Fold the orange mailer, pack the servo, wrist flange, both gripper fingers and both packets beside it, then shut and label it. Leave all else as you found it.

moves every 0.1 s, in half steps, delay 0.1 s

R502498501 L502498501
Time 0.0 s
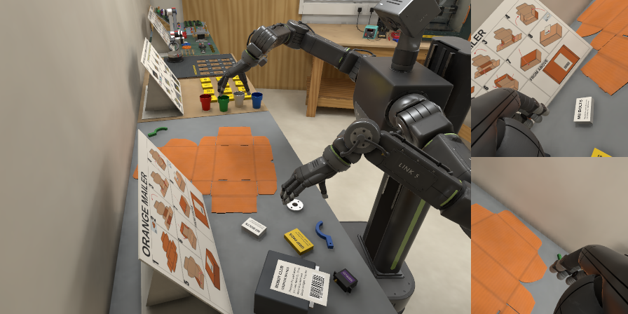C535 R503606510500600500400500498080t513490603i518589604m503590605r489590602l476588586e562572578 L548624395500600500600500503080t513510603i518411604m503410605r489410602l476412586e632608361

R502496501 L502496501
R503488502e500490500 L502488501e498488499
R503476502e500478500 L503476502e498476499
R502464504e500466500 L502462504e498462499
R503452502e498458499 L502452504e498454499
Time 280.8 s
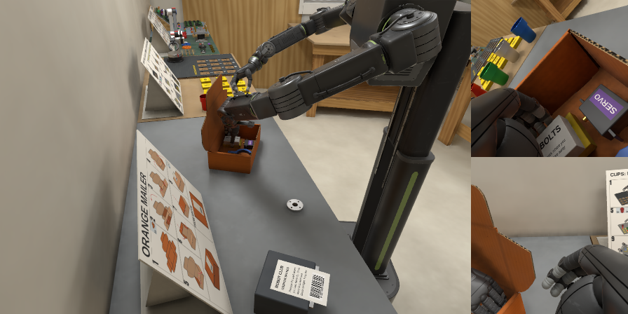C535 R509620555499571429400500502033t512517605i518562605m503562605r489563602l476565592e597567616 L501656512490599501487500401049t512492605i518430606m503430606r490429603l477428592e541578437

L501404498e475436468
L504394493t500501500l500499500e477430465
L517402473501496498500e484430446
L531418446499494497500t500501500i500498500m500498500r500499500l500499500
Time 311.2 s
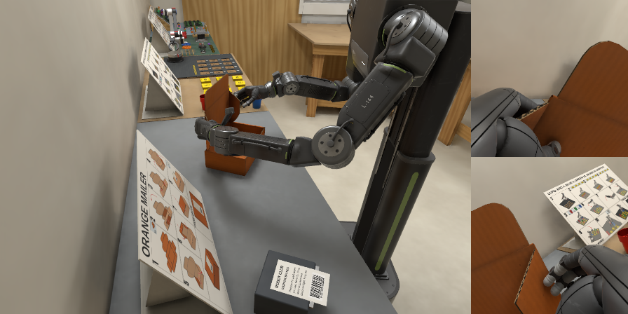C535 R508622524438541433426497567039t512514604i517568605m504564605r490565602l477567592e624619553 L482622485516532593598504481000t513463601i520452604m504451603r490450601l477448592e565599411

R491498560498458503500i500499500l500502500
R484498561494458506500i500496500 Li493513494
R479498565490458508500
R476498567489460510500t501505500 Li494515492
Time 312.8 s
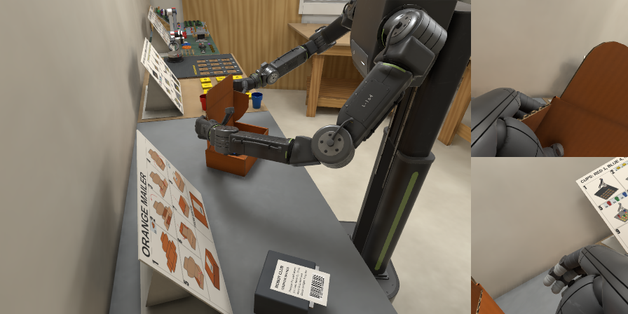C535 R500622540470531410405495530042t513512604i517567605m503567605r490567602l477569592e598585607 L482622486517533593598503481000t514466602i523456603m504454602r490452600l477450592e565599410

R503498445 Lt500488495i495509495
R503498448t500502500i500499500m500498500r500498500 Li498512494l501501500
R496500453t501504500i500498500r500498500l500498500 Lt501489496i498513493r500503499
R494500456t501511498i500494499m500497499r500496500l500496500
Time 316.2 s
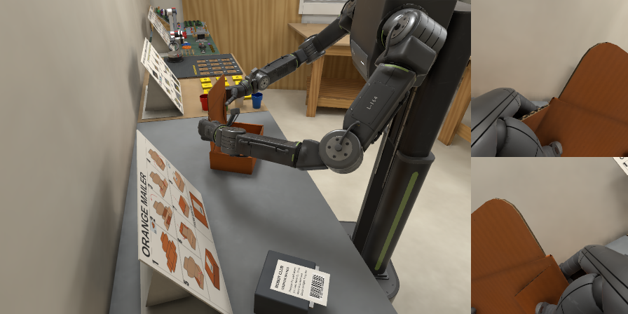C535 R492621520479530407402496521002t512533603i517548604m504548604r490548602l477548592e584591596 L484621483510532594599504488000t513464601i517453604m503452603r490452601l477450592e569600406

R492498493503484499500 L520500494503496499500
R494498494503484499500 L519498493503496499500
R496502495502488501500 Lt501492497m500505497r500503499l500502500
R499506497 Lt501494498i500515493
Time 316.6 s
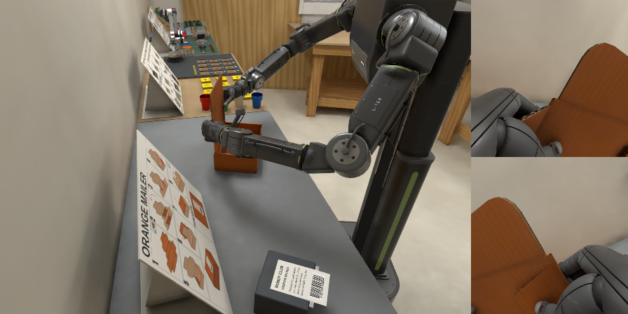C535 R491621518489531405401496511002t513534602i518549604m504548604r490548602l477548592e574580598 L487621481506532595600505492000t513464601i517452604m504452603r490453600l477450592e573600402

R501508498 L507500500t500498499i500513494m500503498
Rt502525487i499484493m500494497l500499500 L508500498501502498500t500499500i500510496m500502499r500502500
R503506499501500498500 L509500496t500499500i499505498m500501499r500501500
L509500496t500500499i499500500m500499500r500499500l500499500
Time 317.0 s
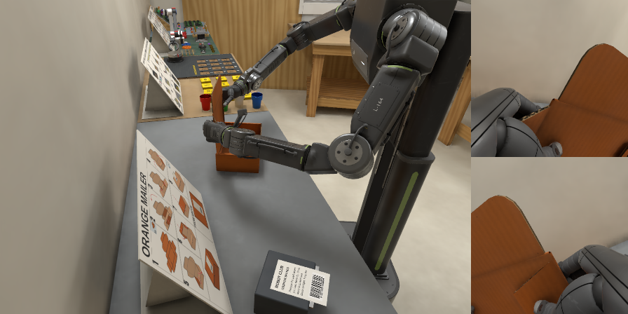C535 R491622518491531405400495508002t515534603i519549604m504548604r490547602l477547592e572578598 L488621480505532595600505493000t513464601i518452605m504452603r490453601l477452592e574600402

L509500494t500501500i499499500r500499499l500498500
R501502498 L509500489t500499500i500501500m500501500r500500499
L509500482t500500501i500501499m500501499r500500499l500498500
L507500476t500501500i500501499m500500499r500499500l500498500
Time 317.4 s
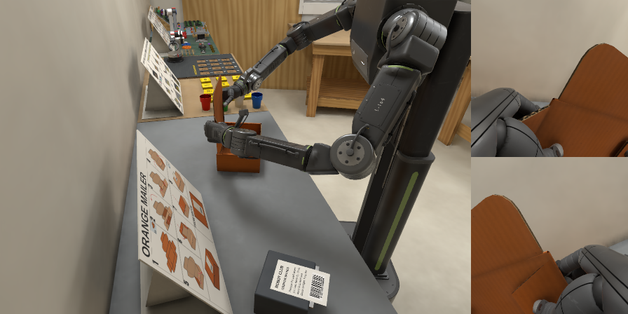C535 R491622518491531405400496508002t515534603i522549604m504548604r490548602l477547592e571578597 L489621480506532595600505492005t513466601i517449605m504449604r489451601l477451592e574600401

Rt500525486l501499499 L506500471t500509501i500494499m500493500r500492500l501492500
L508500467t499508502i500496500m500496501r500494501l500494500
L513500463t499512502i500492500m500491501r500492501l500490500e517496480
Rt499525487i495483492l501499500 L518498455t500506501i500497500m500496501r500497501l500495500e523492474
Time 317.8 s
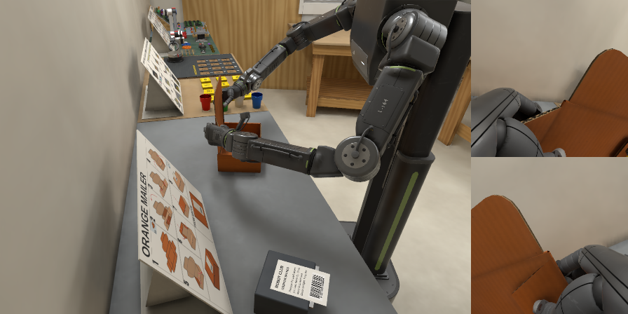C535 R491622518492531405400496507002t515534603i522548604m504548604r490548602l477547591e571578597 L490621475506531595600504492015t513473603i517444605m504445604r489445601l477444592e577600399

L521498443t500509501i501493500m500493501r500493501l500492500
L518500432t500509501i501493501m499493501r500491500l500492500
L509500424t500508500i500493500
L500500423t500505500i500497500r500496500
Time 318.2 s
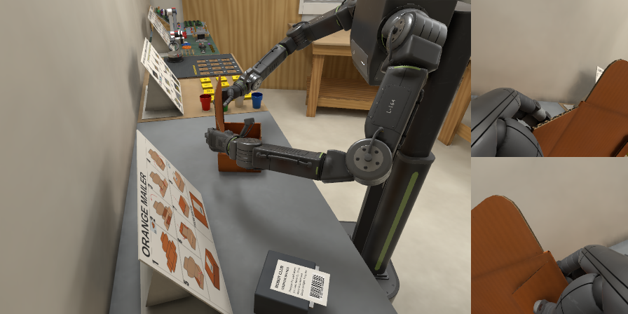C535 R491622518492531405400495507002t515534603i521549605m504548604r490548602l478548592e571578597 L493621466506531595600504492034t512483604i518436605m504437605r489437602l477435592e582598394

L498498442m500499500
Li500501500
Rt499525486i496482491l502499499 L500498493
hold
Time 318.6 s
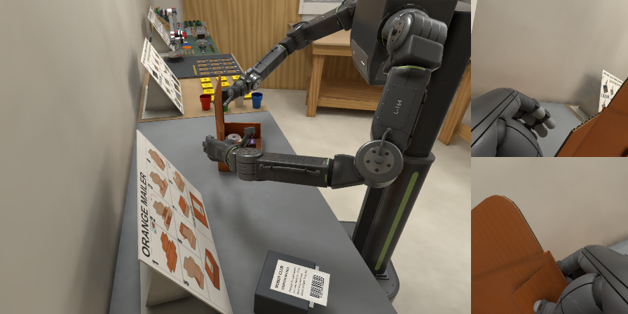C535 R491622518491531405400495507002t515534603i521549605m504548604r490548602l478548592e571578597 L493621455506531595600504492042t512488604i518433605m503434606r489433602l477432592e584597391

R502504504
Rt499524487i499483492l501500500 L502500501
hold
L503500502498494499500t500498500i500501500m500501500r500502500l500501500
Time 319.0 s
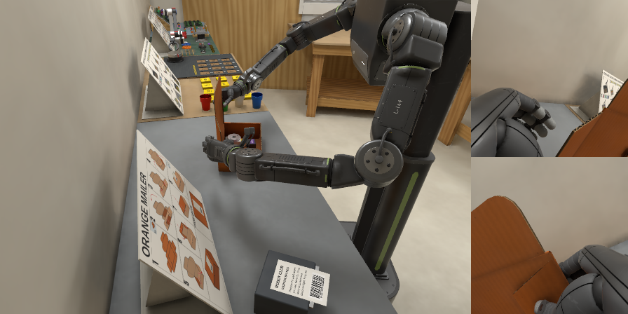C535 R491622518491531405400495507002t514534602i517549604m504549604r489548602l479548591e571578597 L493621454506531595600504492042t512488604i518433605m503434606r489433602l477432592e584597391

Ri501484493l499500500 L504498505493484496500t501493500i500503500m500502500
L506496509489474495500t500496500i500504500m500503500r500504500l500503500
L508496514485468493500t500493499i500504499m500503499e492438444
L510490525489470495500t499500500i500501500m500501500r500501500l500501500e460404438
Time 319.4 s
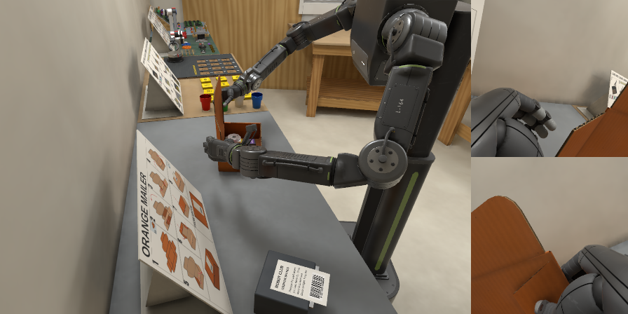C535 R491622518491531405400495507002t514534602i514549604m504549604r489548602l478549591e571578597 L493622455499534594600502500035t513484604i518436605m503436605r489435602l477433592e585595388

L509488524494474499500t500497500i500502500m500501500r500502500l500503500e433378445
L506494513497476498500t501489498i500506499m500504499r500502500e428382465
L504504500493476496500t500498500i500503500m500504500r500504500l500503500e438406483
Rt498524487m500493497 L501508510491474495500t500498500m500501500l500503500
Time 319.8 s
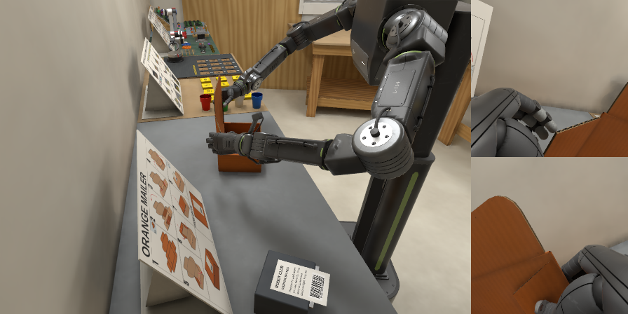C535 R491622518491531405400495507002t514534602i514549604m504549604r489548602l478549591e571578597 L493620459482539590598501519023t513476603i518441604m503439605r489438602l477437592e573573378

L497504524495472497500t500504501i500498501m500500501r500501500l500501500
L498504527497478498500t500499500i500501500m500501500r500501500l500501500
Ri503483492r501497499 Lt500502500i500501500
L502502508
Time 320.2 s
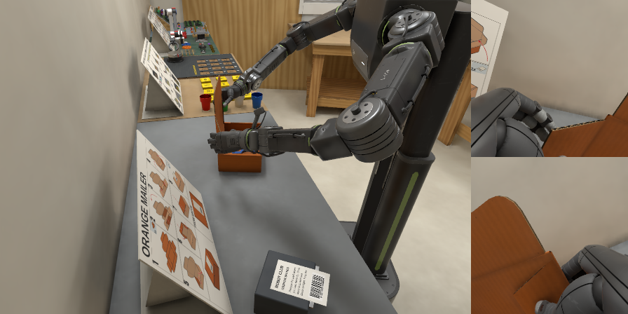C535 R491622518491531405400495507002t513534602i514549604m503549604r489548602l478549591e571578597 L492621461470542586594500533025t513478604i518441605m503440605r489440602l477439592e568569380

Lt500500501i500501500m500501500r500502500l500502500
Lt500497500i500504500m500505500r500505500l500505500
Rt497524487 Lt500496500i500504500r500505500l500505500
Lt500495500i500504500m500505500r500505500l500505500
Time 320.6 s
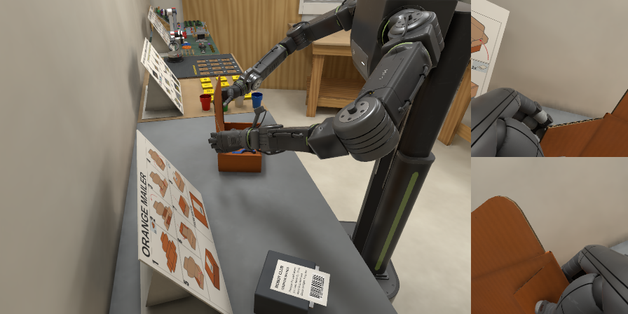C535 R491622518491531405400495507002t513534602i514549604m503549604r490548602l478549591e571578597 L492621462469542585594500535023t513478605i518443605m503442605r489443602l476441592e567569380

Li500504500m500505500r500505500l500506500
Lt500496500i500504500m500505500r500505500l500506500
Lt500496500i500505500m500505500r500505500l501506500
Lt500495500i500505500m500505500r500505500l501506500
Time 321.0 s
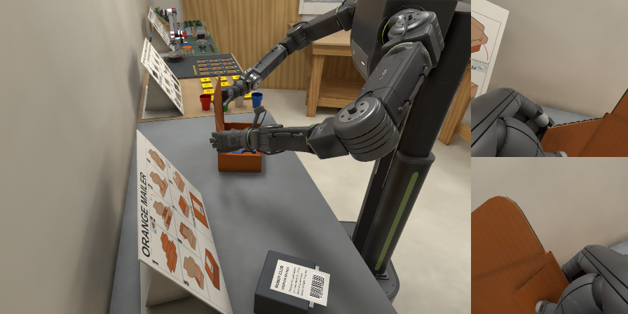C535 R491622518491531405400495507002t513534602i514549604m503549604r490548602l478549591e571578597 L492621462469542585594500534012t513473605i518448605m503449605r489450602l476448592e567569380

Lt500496500i500505500m500505500r500506500l500506500
Lt500495500i500505500m500505500r500506500
Lt500495500i500505500m500505500
L512498507500490500500t500497499m500501499r500502499l500502500
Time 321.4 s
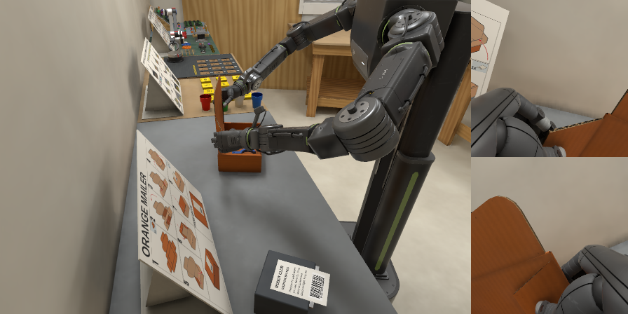C535 R491622518491531405400495507002t513534602i514549604m503549604r490548602l478549591e571578597 L492621462469542585594500534001t513468605i518454606m503455606r489456603l476455592e567569380

Rt496523487i503482491r500498500 L526498516500478500500t501485494i499507497m500503498r501503498l500503500
L534500525498468499500t503474486i499513493m501506496r501504498
L535500531498466499500t504473486i499513494m501507496
Rr500497499l499499500 L532500529498474499500t501490496i499506498m500503499r500501500l500499500
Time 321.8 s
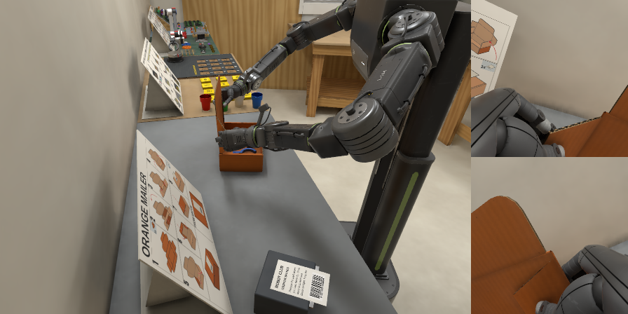C535 R491622518491531405400495508002t512534602i514549604m503549604r490549603l478549592e571578597 L495621464460542581590500544000t513466604i518455606m503456605r489457602l476458592e567570381

L525502525t499504501i499499500m499498500r500498500l500497500
L521500522t499505501i500499500m500497500r500497500l500496500
L519502523t500502501i501501500m500499500r500499500l500498500
L518500525t500501500i500501500m500499500r500499500l500499500
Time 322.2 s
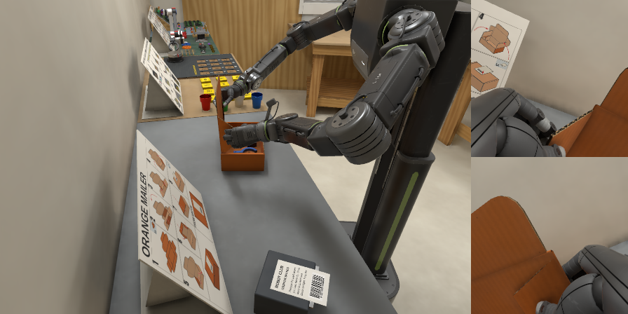C535 R491622518491531405400495508002t512534602i514549604m503549604r489548603l477549592e571578598 L500621467451543576584500555003t513468605i517452606m503454605r489456602l476456592e566574384

L517500529t500502500i500501499m500499500r500498500l500498500
L515500530t500507499i500492499m500493500r500493500l500490500
L514502532t499502499i500498498m500498500r500496500l500494500
L509500531t499505499i500498498m500495500r500493500l500493500
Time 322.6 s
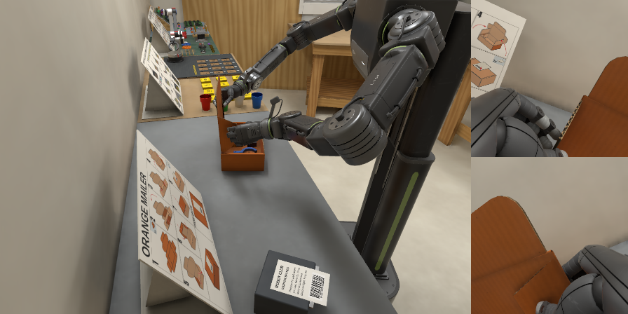C535 R491622518491531405400495508002t512534602i514549604m503549604r489548603l477549592e571578598 L503621471451543576584500555012t513473605i518446607m503451605r489453602l476452592e565575386

L506500529t500502500i500501498l501496500
L504500528t500507500i500497498m500492500r500491500l500493500e483506520
L502500527t500503500i500501498m500496500r500495500l501495500
Rt495523487i502481491m500493496l500498500 L501500526t500505500i500498499m500494500r500493500l500493500
